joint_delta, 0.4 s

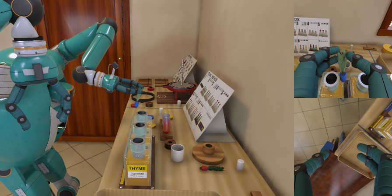R joints 105 119 -64 117 118 -106 -11, 301 -431 337, 1 0 -100, 78 63 1, 58, tips 0 -38 145, 12 37 146, -12 37 147. L joints 134 23 -102 117 -138 97 40, 496 -70 294, 96 0 -27, -1 -100 0, 13, tips 0 15 144, 12 -15 145, -12 -15 145. Torso joints 457. Base. Camera 553 -858 544, -3 94 -34, 100 3 0

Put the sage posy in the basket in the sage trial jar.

R499498499500500501501500t500500500i500500500m500500500 L560303405335500500591487t500473484i500520491m500522490 B500500500
